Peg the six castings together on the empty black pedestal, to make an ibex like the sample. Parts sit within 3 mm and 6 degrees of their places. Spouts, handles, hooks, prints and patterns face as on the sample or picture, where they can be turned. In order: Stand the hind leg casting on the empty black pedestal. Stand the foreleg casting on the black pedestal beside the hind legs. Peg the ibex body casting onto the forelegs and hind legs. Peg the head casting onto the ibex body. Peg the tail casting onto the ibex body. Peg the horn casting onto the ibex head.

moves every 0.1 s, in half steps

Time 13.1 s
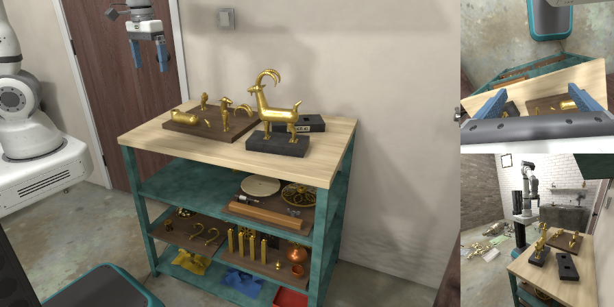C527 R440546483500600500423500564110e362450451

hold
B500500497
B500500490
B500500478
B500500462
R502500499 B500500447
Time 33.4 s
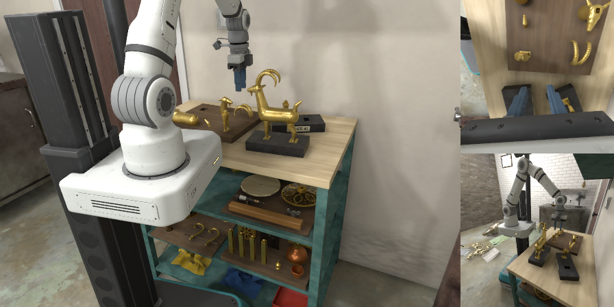C527 R502581534501600500540500592035e472465468

R423556487501518502500
R443562489501516502500
R468552495500512500500
R486536498500508500500
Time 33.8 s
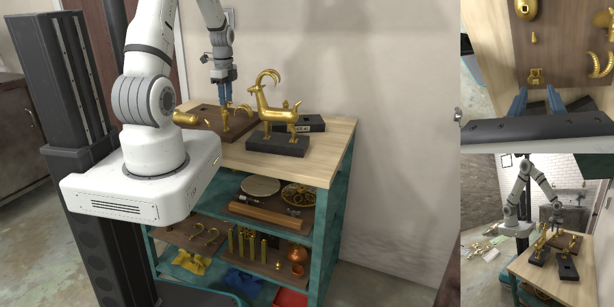C527 R490592532500600500550500587035e469467472

R497516500
hold
hold
R500500500
hold
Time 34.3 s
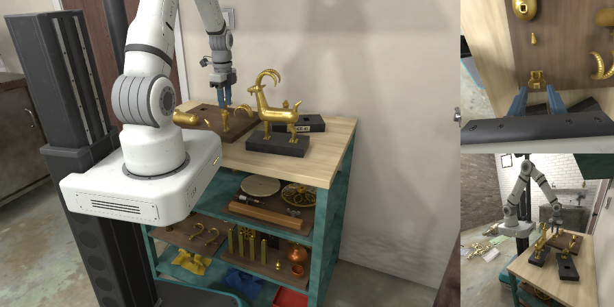C527 R490594532500600500551500586035e469467473

R500504500
R500510500
R497518500498502501500
R497526500
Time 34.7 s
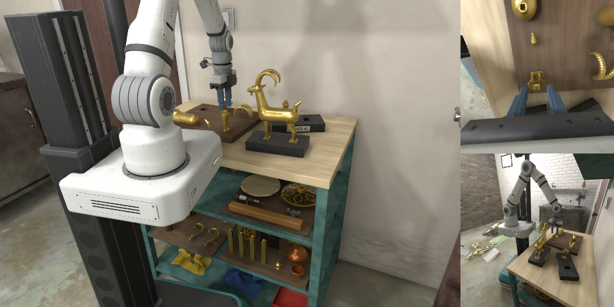C527 R490596532500600500551500586035e470468474

R497526500
R500522500
R500512500
R502506499
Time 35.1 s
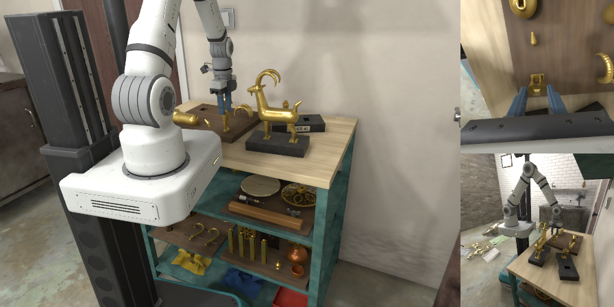C527 R489600532500600499552501585035e471470477

hold
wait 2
R500500500500500500465
hold
hold
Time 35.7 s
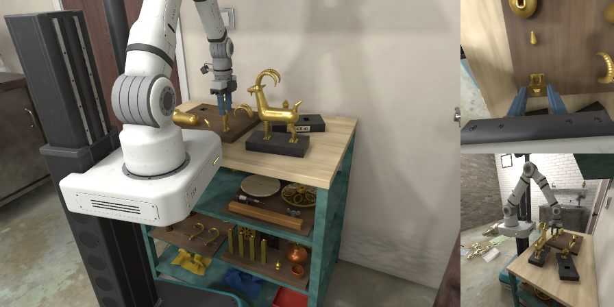C527 R490601532500600499552501585032e471470477

hold
hold
hold
hold
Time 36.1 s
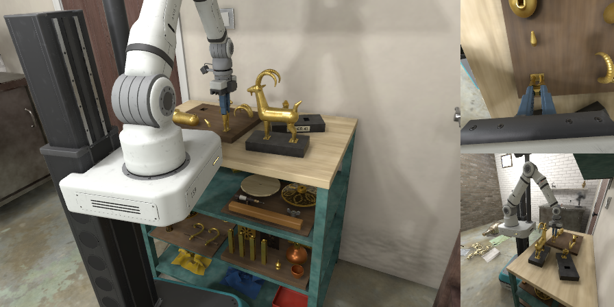C527 R490601532500600500552501585012e471470477

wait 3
R500488500
R500476500
R503462500500498500500
R508450501500496500500
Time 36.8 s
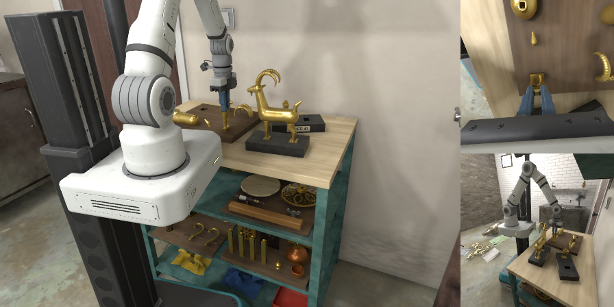C527 R490597532500600499552501586012e470469474

R528436503500492500500
R549426507500488500500
R573424509500486500500
R587426510500486500500
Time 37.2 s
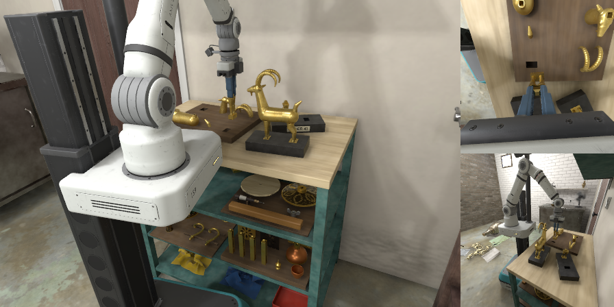C527 R498583533499600499545501589012e471465468

R595434511502484499500
R600440511502484499500
R604448512500484500500
R608454512500484500500
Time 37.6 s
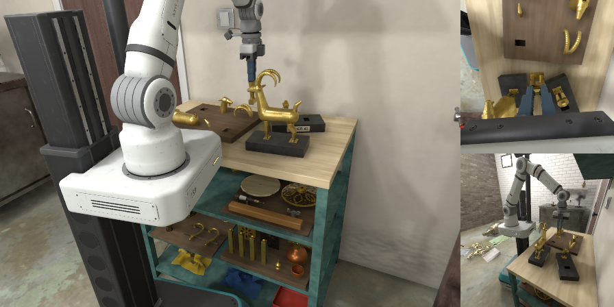C527 R518571535499600500535500594012e478466466

R612462513500484500500
R614470512500484497500
R615482514500484497500
R614496512500484500500
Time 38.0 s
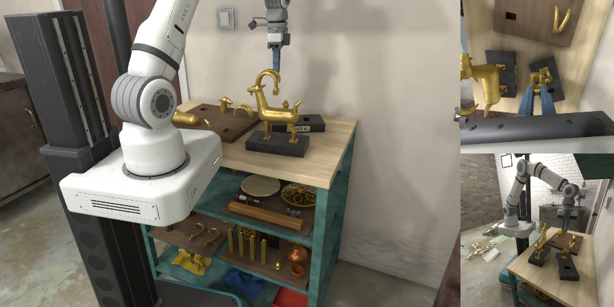C527 R541564539500600500524500597012e489472470

R611518512500484500500
R605540511500484500500
R590566511502484499500
R570584508502484499500
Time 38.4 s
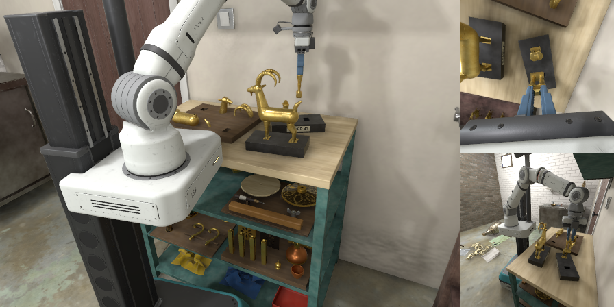C527 R562571541499600499513501599012e503486476

R545594505502486499500
R524588504499488498500
R508568501499490498500
R503542500
